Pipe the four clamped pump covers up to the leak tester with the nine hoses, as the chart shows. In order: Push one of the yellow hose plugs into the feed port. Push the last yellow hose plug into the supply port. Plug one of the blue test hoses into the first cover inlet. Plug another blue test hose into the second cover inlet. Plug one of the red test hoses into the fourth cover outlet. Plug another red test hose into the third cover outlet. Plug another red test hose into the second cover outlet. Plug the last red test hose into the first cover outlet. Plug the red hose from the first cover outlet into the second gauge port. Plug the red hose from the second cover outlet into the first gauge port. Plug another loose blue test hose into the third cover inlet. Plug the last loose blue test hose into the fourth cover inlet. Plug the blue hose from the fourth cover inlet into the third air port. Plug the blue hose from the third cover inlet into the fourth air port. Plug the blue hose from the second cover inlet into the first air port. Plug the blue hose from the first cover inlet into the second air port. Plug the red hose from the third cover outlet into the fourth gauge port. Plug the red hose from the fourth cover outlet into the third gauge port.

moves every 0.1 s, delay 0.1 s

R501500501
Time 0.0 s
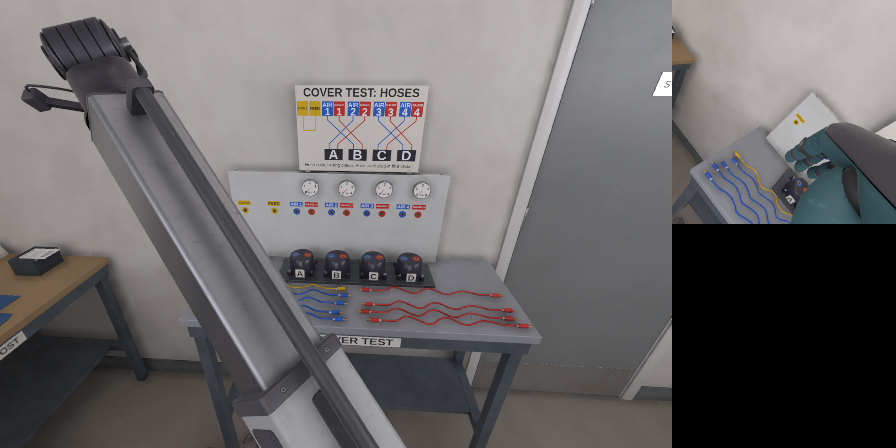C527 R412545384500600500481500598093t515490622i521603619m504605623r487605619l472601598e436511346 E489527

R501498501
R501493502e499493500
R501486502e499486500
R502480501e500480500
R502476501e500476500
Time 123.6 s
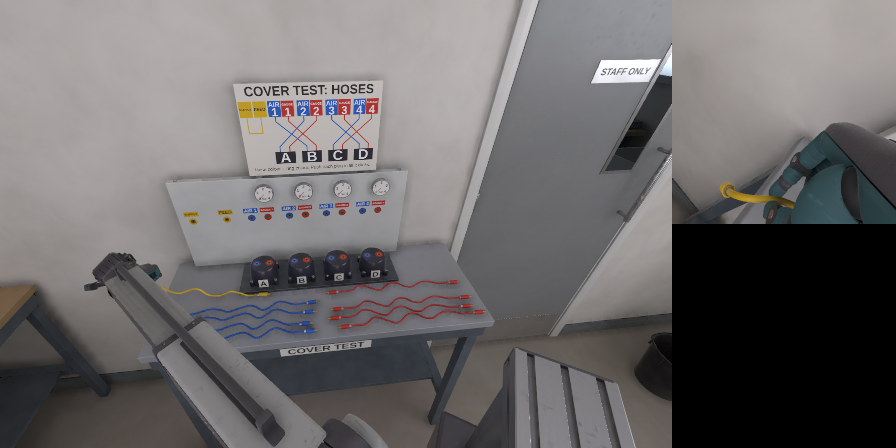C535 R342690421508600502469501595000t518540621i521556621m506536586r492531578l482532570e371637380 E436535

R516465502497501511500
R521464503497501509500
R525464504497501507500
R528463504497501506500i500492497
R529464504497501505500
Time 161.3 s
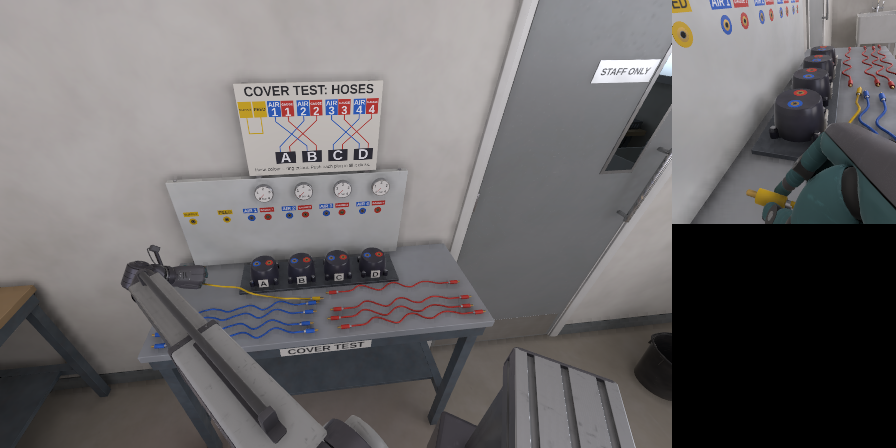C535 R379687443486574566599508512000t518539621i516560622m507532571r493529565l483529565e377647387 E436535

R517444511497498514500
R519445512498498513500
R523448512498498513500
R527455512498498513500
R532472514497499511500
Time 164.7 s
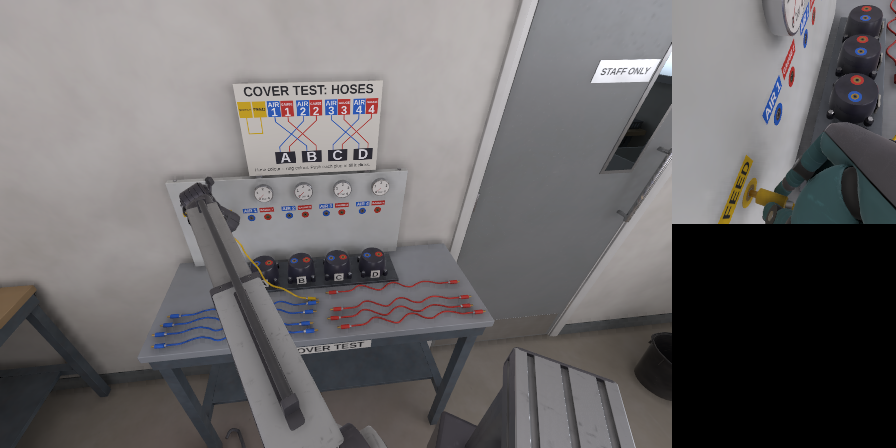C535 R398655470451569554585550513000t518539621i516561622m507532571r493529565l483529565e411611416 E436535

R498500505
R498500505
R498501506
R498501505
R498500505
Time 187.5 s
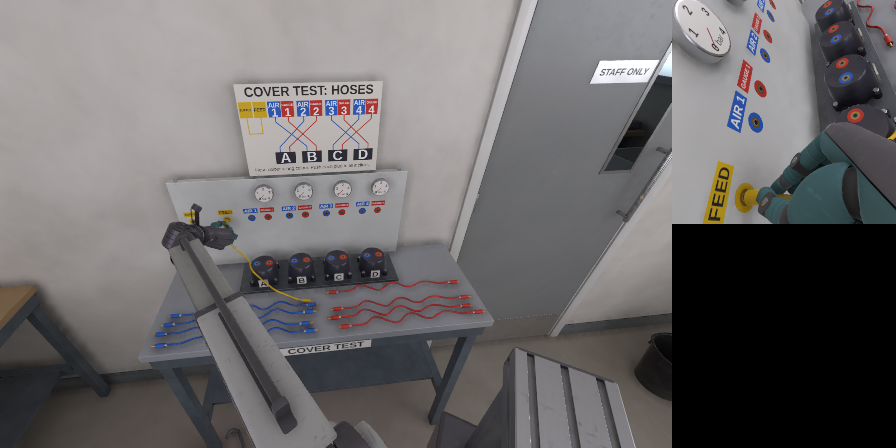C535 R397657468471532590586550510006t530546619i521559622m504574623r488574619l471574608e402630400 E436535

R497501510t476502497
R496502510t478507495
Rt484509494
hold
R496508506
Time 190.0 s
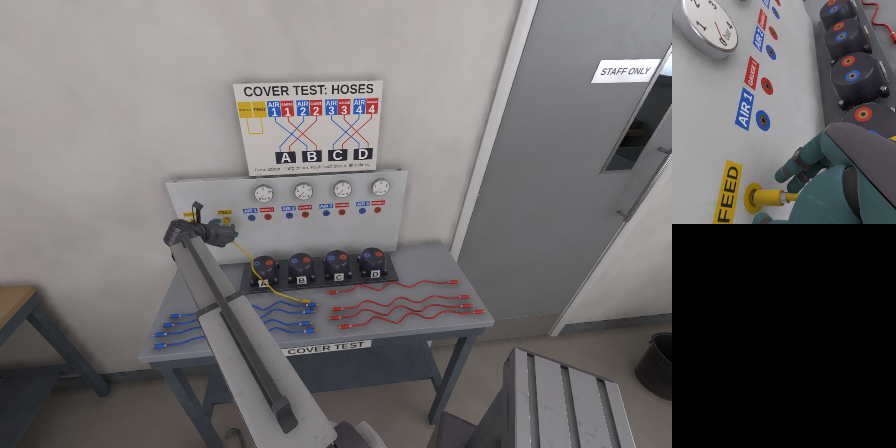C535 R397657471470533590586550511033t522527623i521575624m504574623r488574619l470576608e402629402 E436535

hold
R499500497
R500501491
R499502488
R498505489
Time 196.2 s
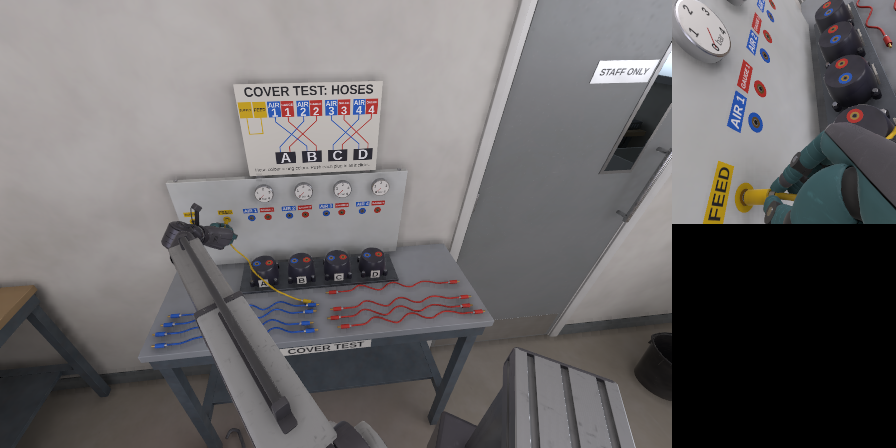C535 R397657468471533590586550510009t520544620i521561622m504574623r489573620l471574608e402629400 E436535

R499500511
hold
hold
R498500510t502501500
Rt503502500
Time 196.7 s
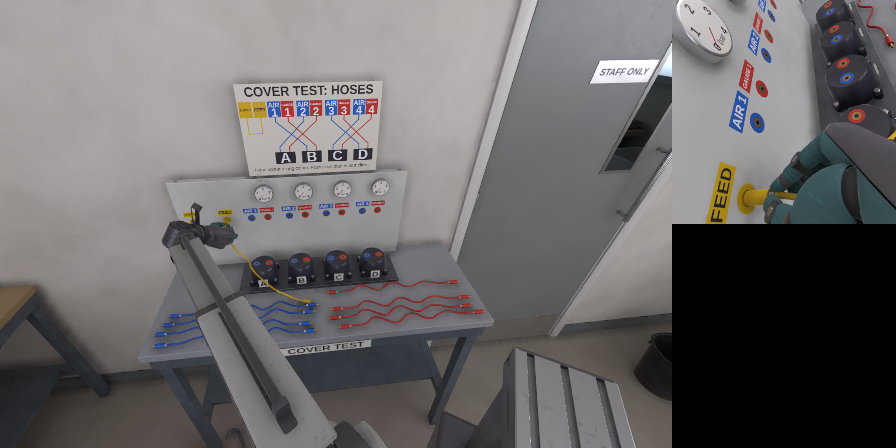C535 R397657469471533590586550510009t520544620i521561622m504574623r489573620l471574608e402629401 E436535

R499501509t505503500
Rt506504499
Rt508507498
R498501509t509510496
hold
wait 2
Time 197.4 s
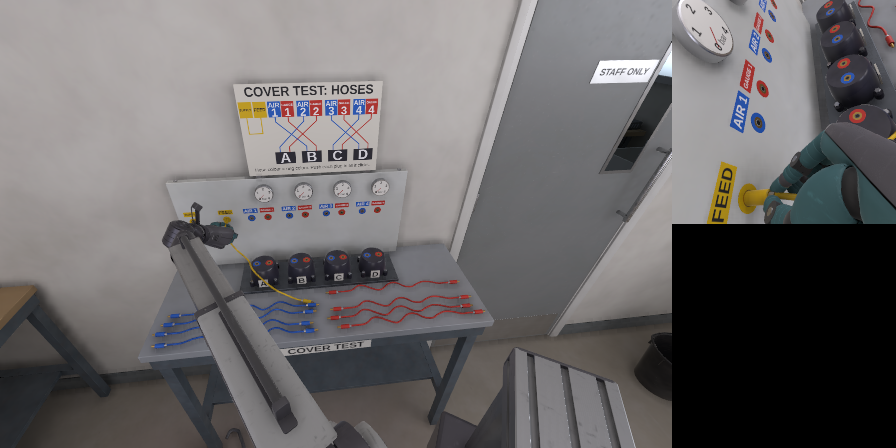C535 R397657469471533590586550510009t520544620i521561622m504574623r489573619l471574608e402629401 E436535

R497500509
hold
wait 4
Rt504482501i500510500
Rt507473500
Rt510476498i499510500
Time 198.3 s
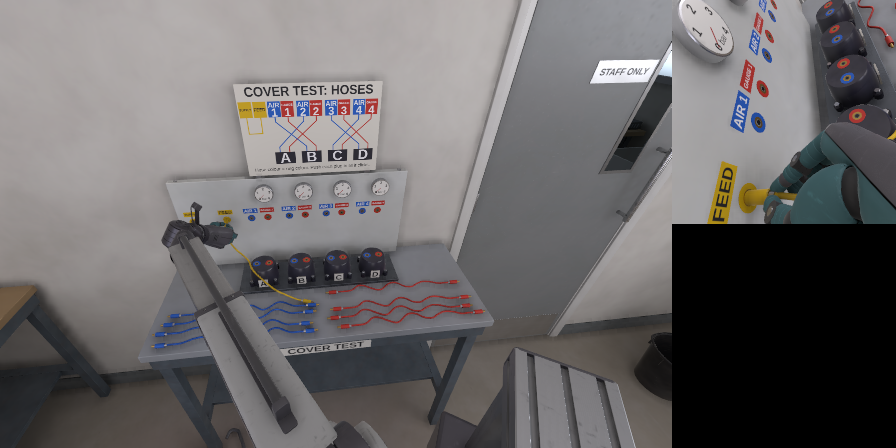C535 R397657469471533590586550510010t522543620i521561622m504574623r489573619l471574608e401629401 E436535

Rt501484500i499510500
Rt496499501i500501500
Rt493505503i501497501
R499500500t495508502
hold
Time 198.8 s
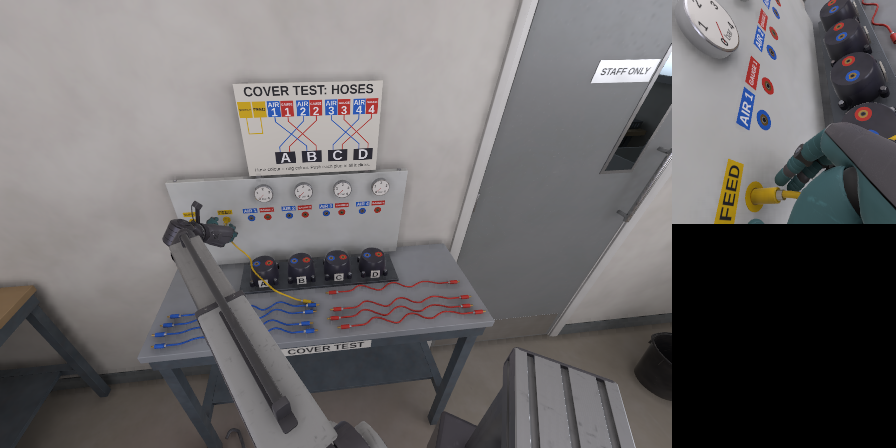C535 R396657470470533590586550511039t525519621i521573622m504574623r488575620l470575608e401629402 E436535

Ri500498500
hold
hold
R503495494
R507489488498499500500
R511482484493497499500
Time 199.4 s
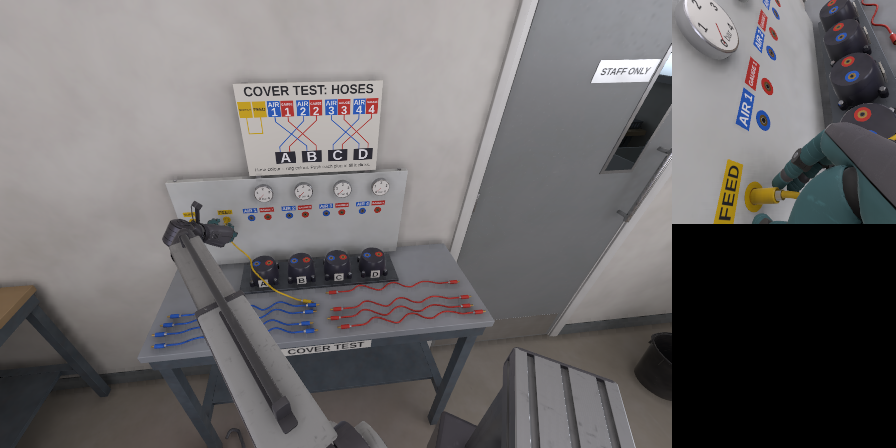C535 R397656469470533590586550511030t522526622i521568623m504574623r488575620l470575608e402628401 E436535

R513478484488494498500
R514478484487492498500
R513480486488492499500
R509487490492495499500
hold
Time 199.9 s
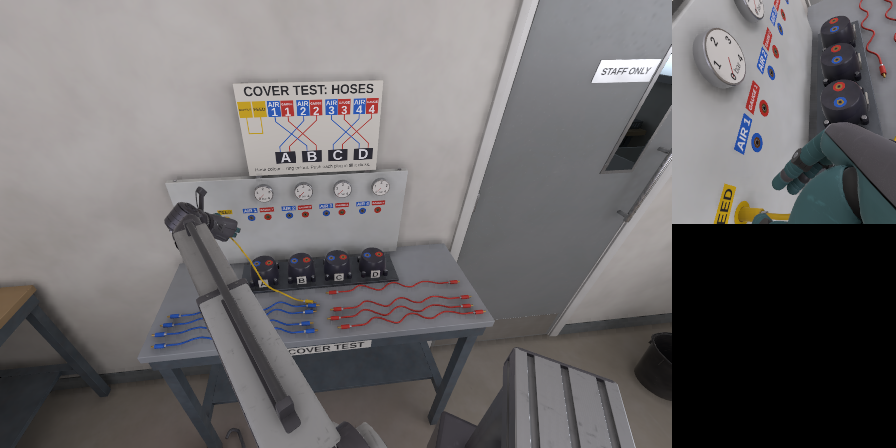C536 R402650462464547581586549510030t522526622i521568623m504574623r488575620l471574608e411616397 E436535

R499500500
hold
hold
hold
R500491493500502501500t493502500i495502500m500478488r501478490l503487499
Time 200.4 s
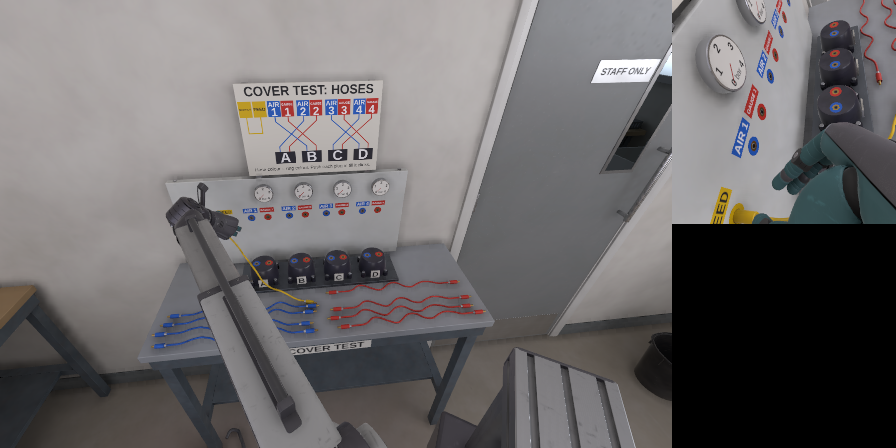C535 R404645460461551577586549511030t522526622i521568623m504574623r487574620l472576608e413611396 E436535

R503483485500505503500i494500500m502462464r504457458l508465486
R514483477498509503500i494499500l510459463
R526491473496513503500t498506498i498495499l508471464
R538505475494516502500t501517494i502484496
R546518478493518500500t500499500i500499500l501499494
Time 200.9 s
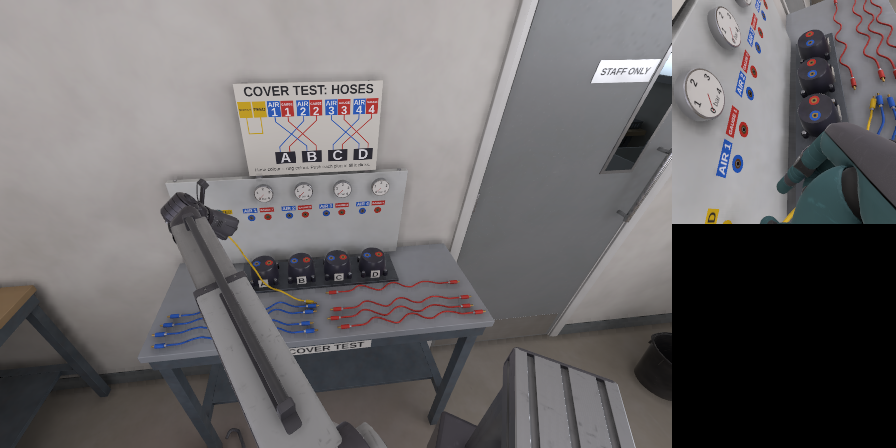C535 R410640451468552580585553499008t515529622i515567623m506537589r491532579l481534580e416605390 E436535

R549524481492519499500t500495501l501500498
R550525481492519499500i498508502l501500499
R549526481492519498500
R550526481492520497500
R549525482491521497500i500501500
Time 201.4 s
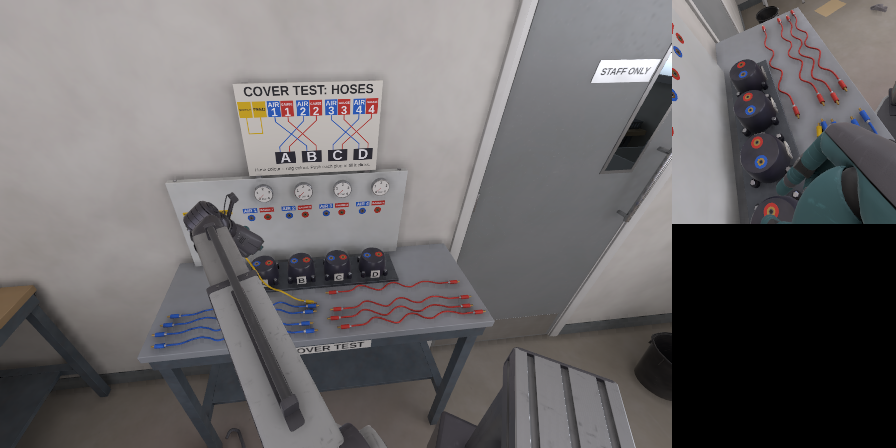C535 R436651441495562578579550466007t515529622i515566623m506536587r492531578l481532571e428611388 E436535

R550526482491522496500
R549526482491522496500
R550526482491522495500
R550525482490523494500
R549526483490523494500
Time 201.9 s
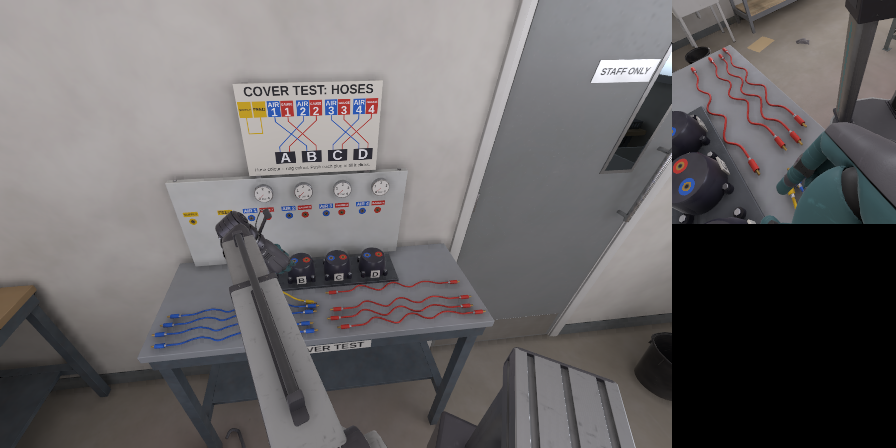C535 R461663432523571566565540435008t515528622i515567623m506536587r492531578l481532571e441621394 E436535

R546524484491522494500
R542522486491520494500
R533517489493516495500
R523512493495511496500
R511507496497506498500
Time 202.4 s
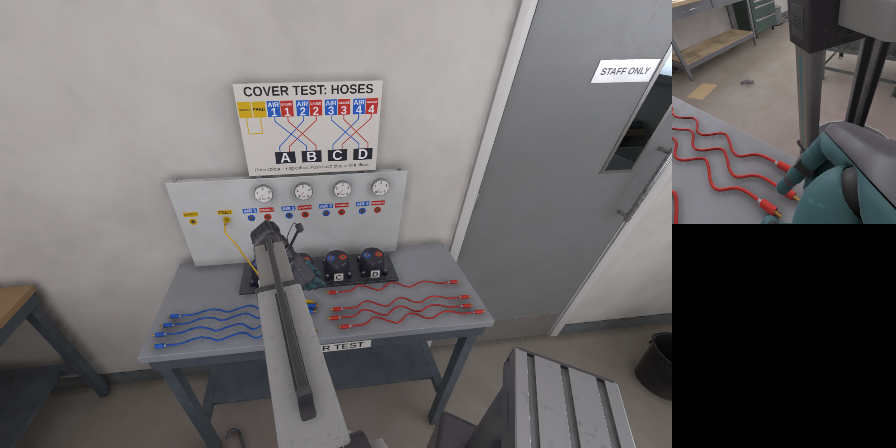C535 R487676422552576539537521409008t515528622i515567623m506536587r492531578l481532571e456633403 E436535

hold
R500500500
hold
hold
hold
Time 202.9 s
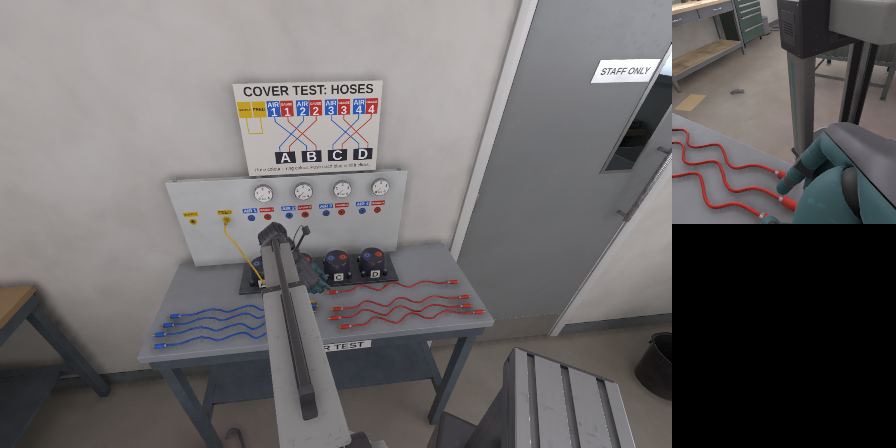C535 R491678421555576534532518407008t515528622i515567623m506536587r492531578l481532571e459635405 E436535

B504500500
B516501500
B531502500
R495501501 B541503500
B540503500
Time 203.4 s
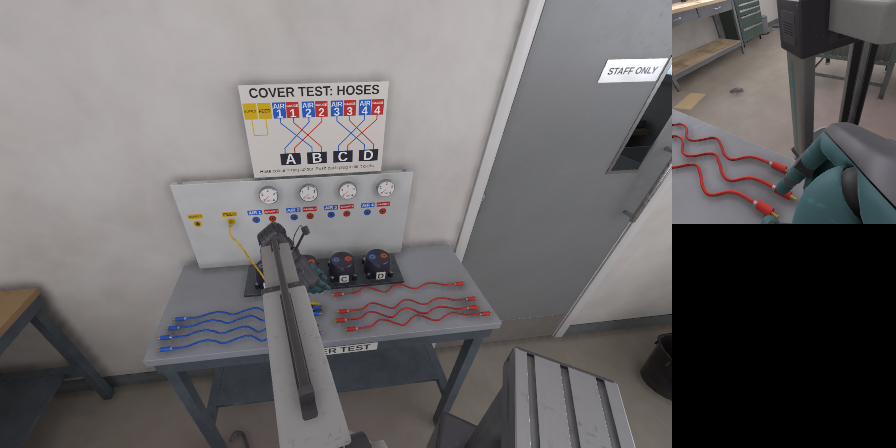C535 R488680422556576534531518407008t515528622i515567623m506536587r492531578l481532571e458637407 E436535

B531503500
B515501500
hold
hold
hold
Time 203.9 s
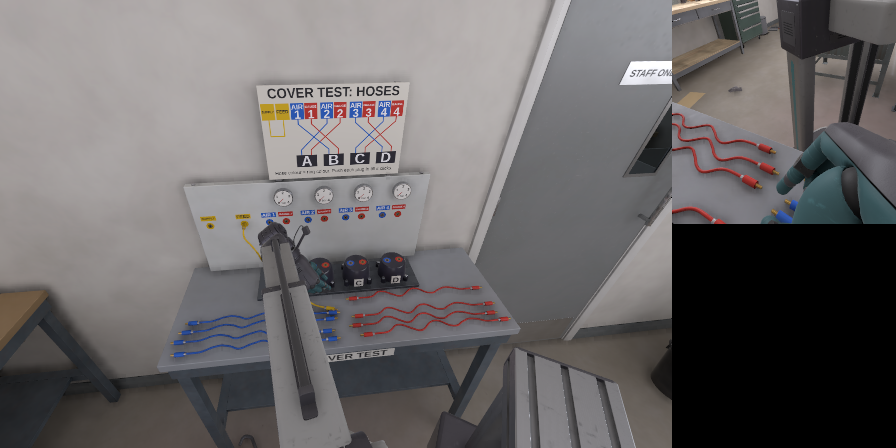C535 R491676422556576533531518407008t515528622i515567623m506536587r492531578l481532571e459633407 E436535

hold
R494507500
R491515499499501500500
R486523499498502499500
R483528499497502499500
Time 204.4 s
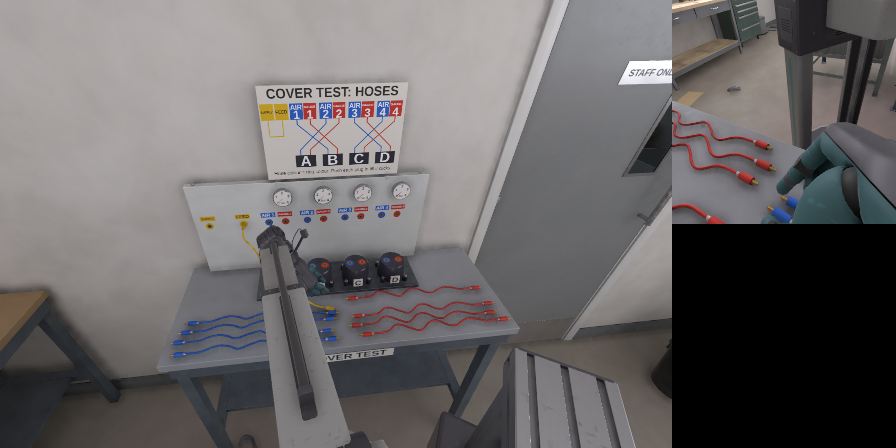C535 R488680422556576532530517406008t515528622i515567623m506536587r492531578l481532571e457635407 E436535

R481530498497502500500
R483528498498502500500
R487522499498501500500
R490516499498501500500
R494508499
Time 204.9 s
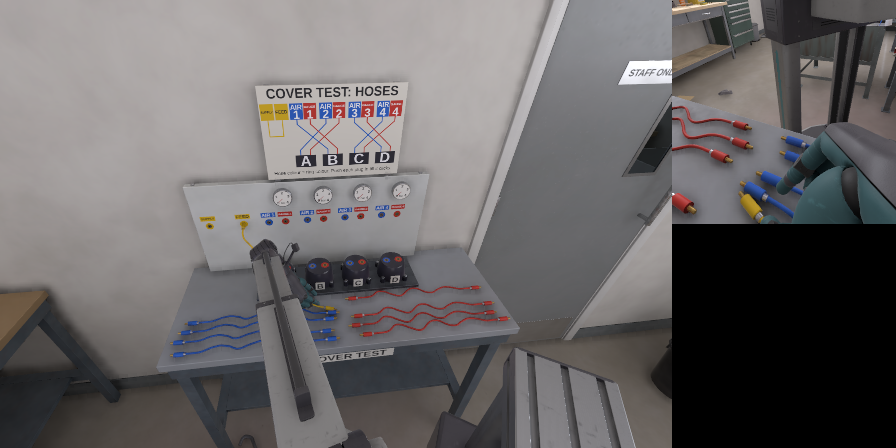C535 R480694421558577527527513405008t515528622i515567623m506536587r492531578l481532571e449648410 E436535

hold
R499500500
hold
R500501502
R503506507498501503500
R505512512496502505500
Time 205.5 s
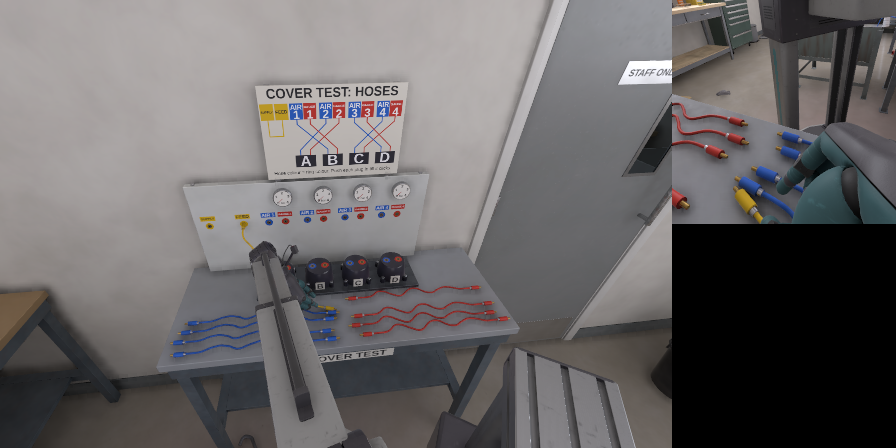C535 R480696421558577526527512404008t515528622i515567623m506536587r492531578l481532571e448650411 E436535

R505515512495502505500
R504515510495502504500
R502515505
R500514502498501500500
R500509504
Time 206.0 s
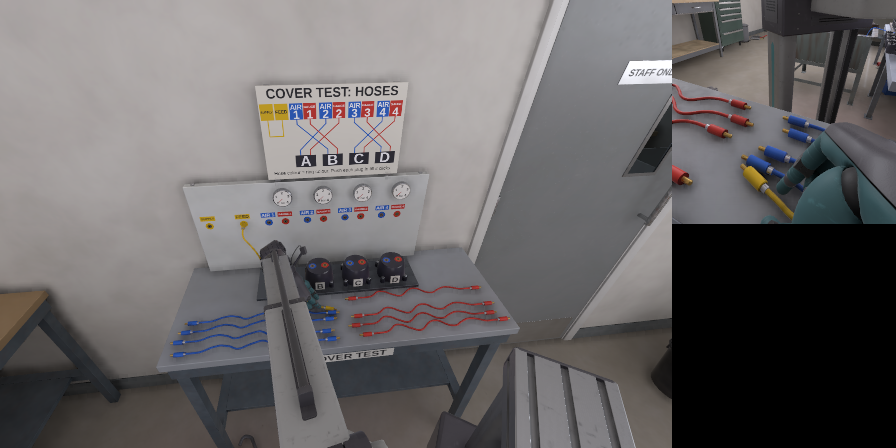C535 R482704425553583518523507403008t515528622i515567623m506536587r492531578l481532571e453656419 E436535

R501504508
R501501511
R502500513
R501500509
hold
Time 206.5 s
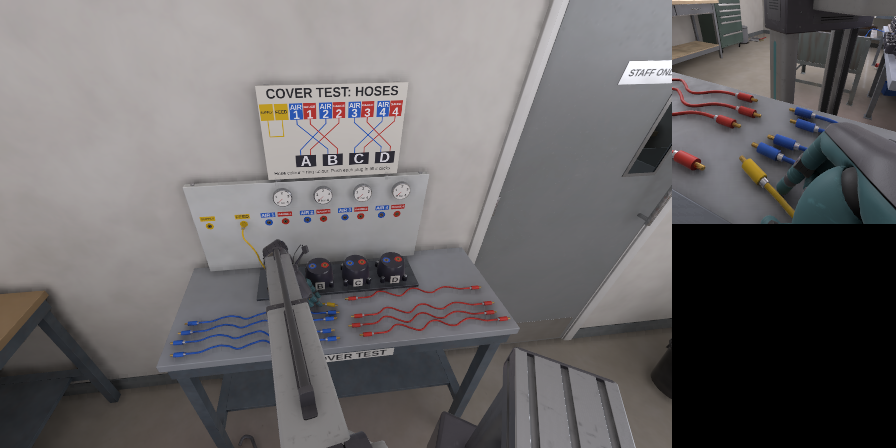C535 R483705430554583517522506403008t515529622i515567623m506536587r492531578l481532571e454658424 E436535

hold
hold
R499492499501500499500t499498501
R498485497503499497500
R497481493505499496500
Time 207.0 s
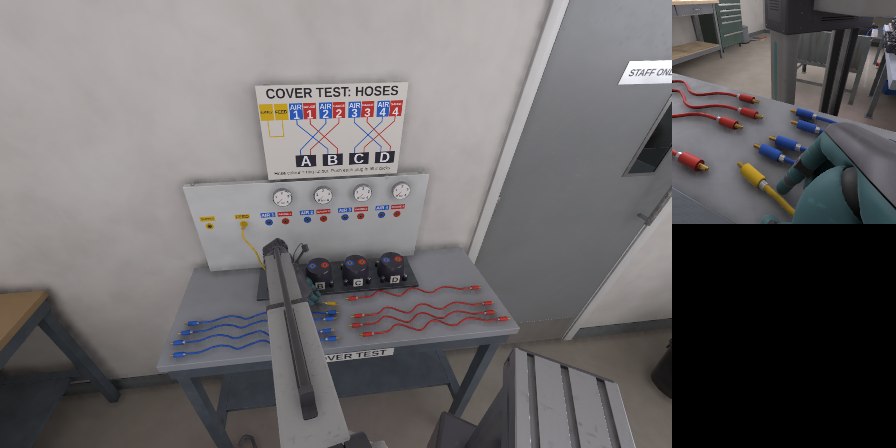C535 R483703430554582518522507403008t515528622i515567623m506536587r492531578l481532571e454658424 E436535

R496481489505499496500t500501500
R496483487504498496500
R496488488503498497500
R497494493501499498500
hold
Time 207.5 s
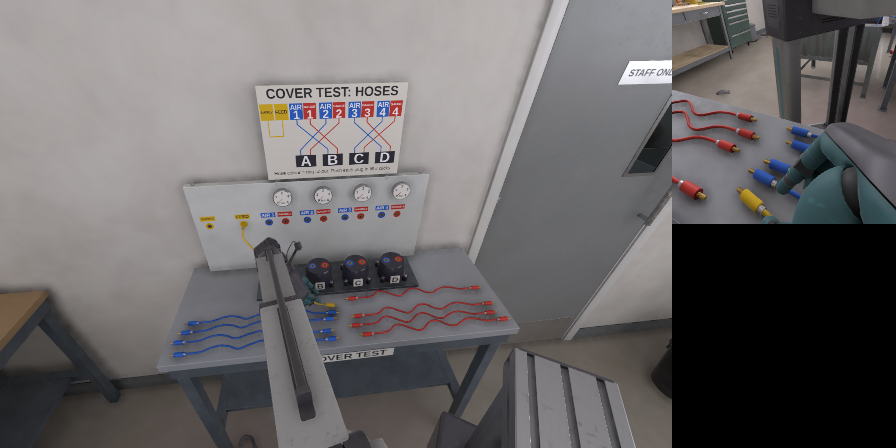C535 R482695425558577526526513404008t515529622i515567623m506536587r492531578l481532571e450651416 E436535

R499500500
hold
R500501500
R505505501499501500500
R511510502498502499500
R515514502497503499500
